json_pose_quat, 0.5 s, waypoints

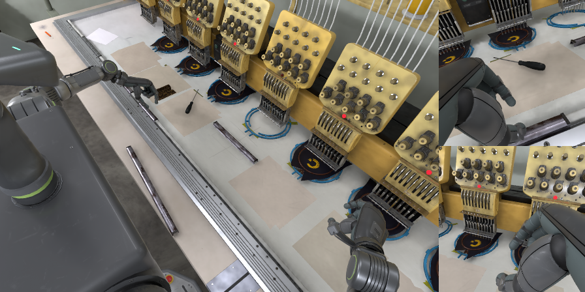R 620 -249 256, 21 54 -81, 97 0 26, 27, tips 18 24 148, 18 87 149, 7 52 89, -12 48 79, -26 46 71. L 505 705 56, 7 -37 -93, -100 0 -7, 18, tips 18 -31 148, 18 -81 149, 7 -52 88, -12 -48 78, -25 -46 71. Camera 131 -336 975, 39 52 -76, 80 -60 0
{"right": {"position": [0.620, -0.249, 0.256], "rotation": [0.111, -0.645, -0.699, -0.287], "gripper": 0.027, "thumb": [0.018, 0.024, 0.148], "index": [0.018, 0.087, 0.149], "middle": [0.007, 0.052, 0.089], "ring": [-0.012, 0.048, 0.079], "little": [-0.026, 0.046, 0.071]}, "left": {"position": [0.505, 0.705, 0.056], "rotation": [0.109, 0.689, -0.698, 0.159], "gripper": 0.018, "thumb": [0.018, -0.031, 0.148], "index": [0.018, -0.081, 0.149], "middle": [0.007, -0.052, 0.088], "ring": [-0.012, -0.048, 0.078], "little": [-0.025, -0.046, 0.071]}}

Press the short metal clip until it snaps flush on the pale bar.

{"right": {"rotation": [0.106, -0.646, -0.699, -0.288], "gripper": 0.026, "thumb": [0.018, 0.025, 0.148], "middle": [0.007, 0.052, 0.088], "little": [-0.025, 0.046, 0.071]}, "left": {"position": [0.502, 0.705, 0.022], "rotation": [0.113, 0.690, -0.697, 0.160], "little": [-0.025, -0.047, 0.070]}}
